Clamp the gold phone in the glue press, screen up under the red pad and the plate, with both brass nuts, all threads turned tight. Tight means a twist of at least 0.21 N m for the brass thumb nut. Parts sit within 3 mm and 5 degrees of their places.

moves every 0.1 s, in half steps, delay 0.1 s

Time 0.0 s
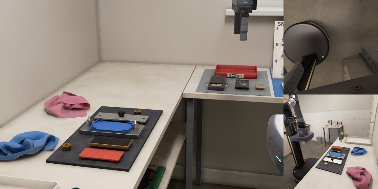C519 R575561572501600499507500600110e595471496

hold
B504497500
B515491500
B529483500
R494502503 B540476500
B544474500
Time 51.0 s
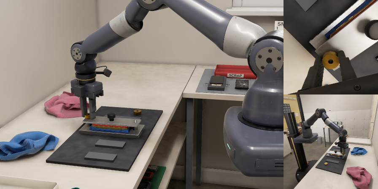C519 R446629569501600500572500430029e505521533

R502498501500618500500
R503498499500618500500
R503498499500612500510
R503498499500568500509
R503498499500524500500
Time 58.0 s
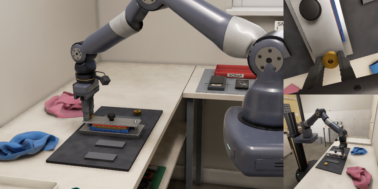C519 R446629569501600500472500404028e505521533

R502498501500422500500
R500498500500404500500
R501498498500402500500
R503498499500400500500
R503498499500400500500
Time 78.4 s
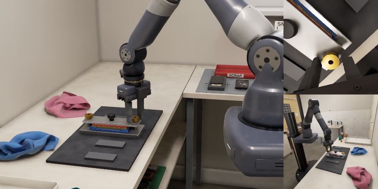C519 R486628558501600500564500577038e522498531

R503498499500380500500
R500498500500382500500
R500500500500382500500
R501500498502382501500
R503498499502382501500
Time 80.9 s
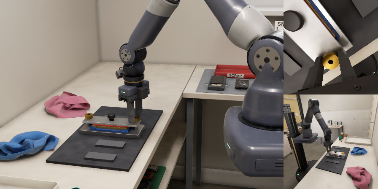C519 R486628558501600500568499573029e522498531

R500498500500618500500
R500498500502620501500
R500498500502620501500
R500498500500620500500
R500498500499620502500
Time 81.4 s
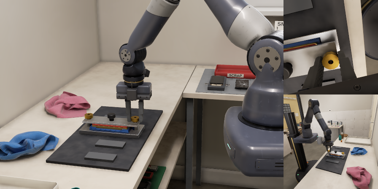C519 R486628558501600500596499472029e522498531

R500498500501618503500
R500498500502620501500
R500498500500618500500
R500498500500620500500
R500498500500612500510
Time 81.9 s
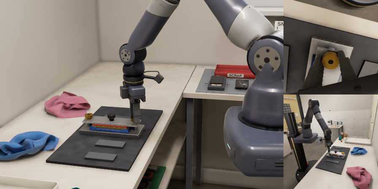C519 R486629558501600500517500401029e522498531

R500498500502570501509
hold
R503500499500504500500
hold
hold
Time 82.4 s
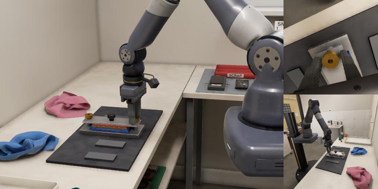C519 R486628558501600501463501407038e522498531

hold
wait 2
R501498498500450500500
R501498498500400500500
R503500499500384500500
R502500501500382500500
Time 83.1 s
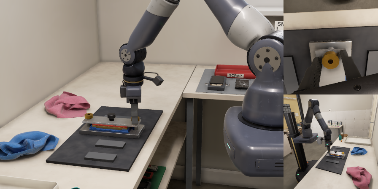C519 R486628558501600500510500401038e522498531

R502498501500382500500
R500498500500382500500
R501498498500382500500
R501500498500380500500
R501500498500382500500
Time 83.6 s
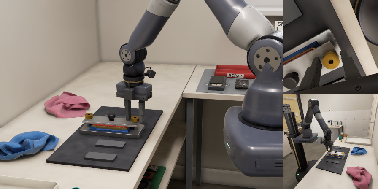C519 R486628558501600500594500466038e522498531

R502498501500382500500
R502498501500382500500
R500498500500382500500
R501500498501382498500
R501500498501382498500
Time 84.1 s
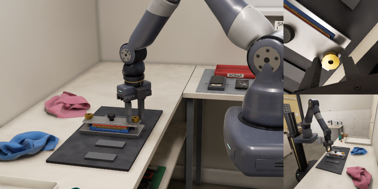C519 R486628558500600500572500569038e522498531

R503500499500382500500
R502498501500382500500
R502498501500380500500
R501498498500382500500
R501498498500380500500
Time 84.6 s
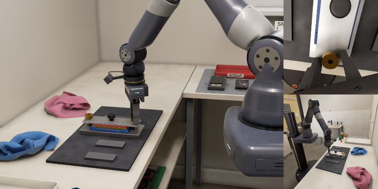C519 R486628558501600500469500595038e522498531

R500498500500380500500
R500500500500380500500
R503500499500382500500
R503498499500384500500
R502498501500388500479
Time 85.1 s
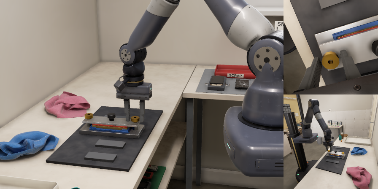C519 R486628558501600500401501514038e522498531

R500500500500432500500
R501500498500486500500
R501500498502546501500
R501500498502594501500
R501500498500614500500
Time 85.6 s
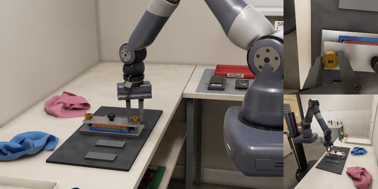C519 R486628558501600500400501497027e522498531

R501500498499618502500
R501500498499620502500
R500500500500620500500
R500500500500618500500
R500500500500620500500
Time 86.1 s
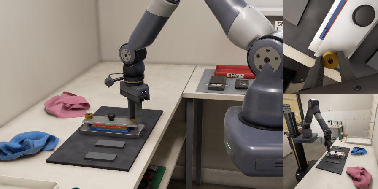C519 R486628558501600500444500583027e522498531

R500500500500620500500
R500500500502618501500
R500500500502618501500
R500500500502618501500
R500500500502618501500
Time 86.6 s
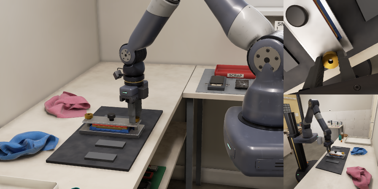C519 R486629558501600500559499581027e522498531

R500500500502620501500
R500500500500620500500
R502500501500620500500
R502500501500618500500
R502500501500620500500
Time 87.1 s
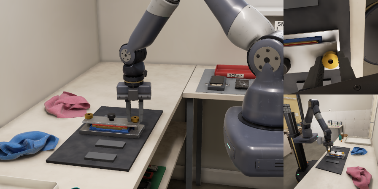C519 R486629558501600500598499483027e522498531

R502500501500620500500
R502500501500620500500
R502500501500618500500
R502500501500618500500
R502500501500616500500
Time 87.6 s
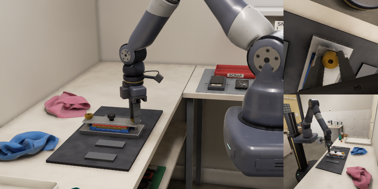C519 R486629558501600500526500403027e522498531

R503500499500608500511
R503500499500570500500
hold
hold
hold
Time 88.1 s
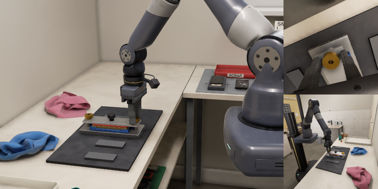C519 R486629558501600500464500407038e522498531

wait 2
R500498500500454500500
R500498500500408500500
R500498500500390500500
R503500499500388500500
R503500499500388500500
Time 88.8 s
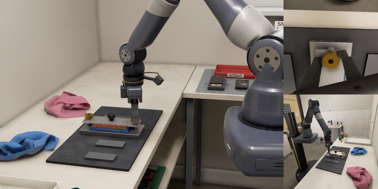C519 R486629558501600500517500401038e522498531

R503498499500390500500
R500498500500390500500
R500498500500390500500
R500498500500390500500
R503498499500388500500
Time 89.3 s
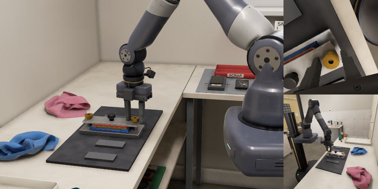C519 R486629558501600500594499466038e522498531

R503500499500390500500
R500500500500390500500
R500500500500388500500
R501498498500390500500
R503498499500388500500
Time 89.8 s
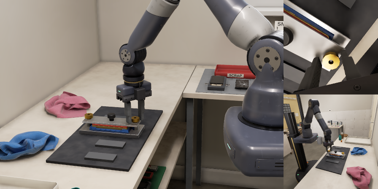C519 R486629558501600500577499564038e522498531

R502498501500390500500
R502498501500390500500
R501500498500388500500
R501500498500388500500
R500498500500390500500
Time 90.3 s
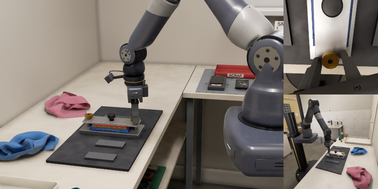C519 R486629558501600500482500598038e522498531

R500498500500392500500
R503498499500388500500
R503500499500388500500
R500500500502392501500
R500498500502390501500
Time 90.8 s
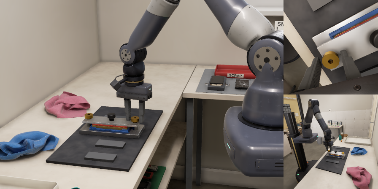C519 R486628558501600500406501534038e522498531

R501498498500394500479
R503498499500438500500
R502500501500488500500
R500498500500544500500
R500498500500588500500
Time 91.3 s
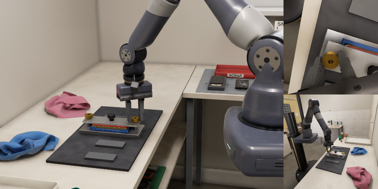C519 R486628558501600500406501466029e522498531

R500498500500608500500
R500498500500610500500
R500500500500612500500
R502500501500612500500
R502500501500610500500
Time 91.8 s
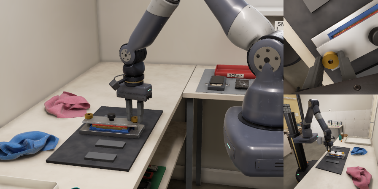C519 R486629558501600500413501549029e522498531

R502500501500610500500
R500500500500610500500
R500500500500610500500
R500500500500612500500
R500500500500612500500
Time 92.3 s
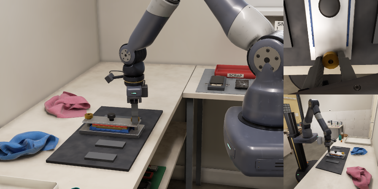C519 R486629558501600500508500600029e522498531

R500500500500610500500
R500500500500610500500
R500500500500610500500
R500500500502610501500
R500500500502614501500
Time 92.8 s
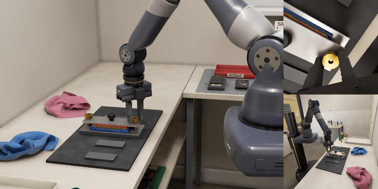C519 R486629558501600500590499543029e522498531

R500500500500610500500
R500500500499612502500
R500500500499614502500
R500500500500614500500
R500500500500612500500
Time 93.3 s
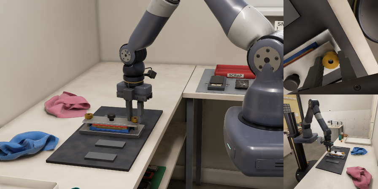C519 R486629558501600500582499443030e522498531

R500500500502614501500
R502498501502612501500
R500498500500612500500
R500500500500606500500
R502500501500570500500
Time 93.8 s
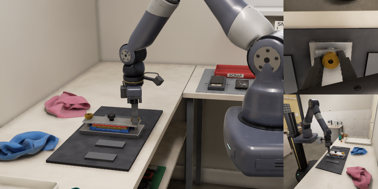C519 R486629558501600500503500400030e522498531

R503500499
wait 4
R503500499
hold
hold
R503500499500500500513
hold
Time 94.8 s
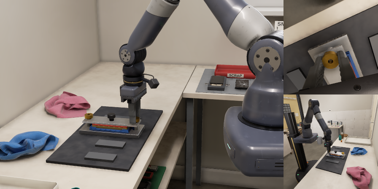C519 R486629558501600500463500407027e522498531

hold
hold
R501490498
R501472498
R505448498502500501509
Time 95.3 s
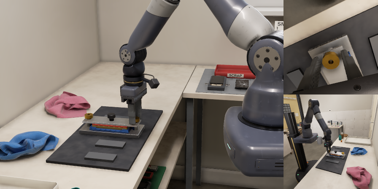C519 R486628558501600500463500407040e522498531

R514426496
R527414492500500500528
R540412490
R540424490500500500522
R531446490
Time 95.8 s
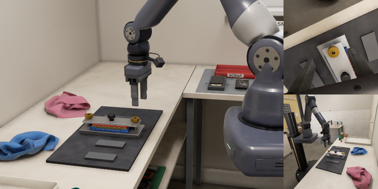C519 R491609557501600501463501407067e534485523

R519470495
R508488498
hold
hold
hold
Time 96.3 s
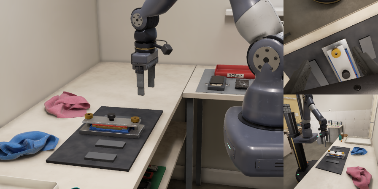C519 R496601555501600501463501407080e541480519

hold
hold
R499498502
hold
R500500500
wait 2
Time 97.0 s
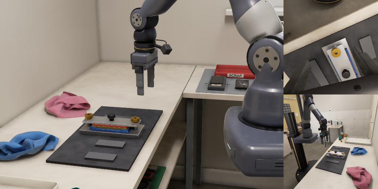C519 R496601556501600501463501407080e541480519

hold
hold
hold
hold
hold
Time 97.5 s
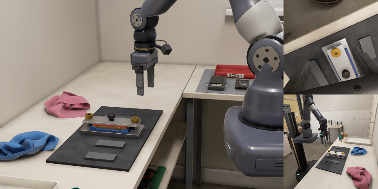C519 R496601556501600501463501407080e541480519

done
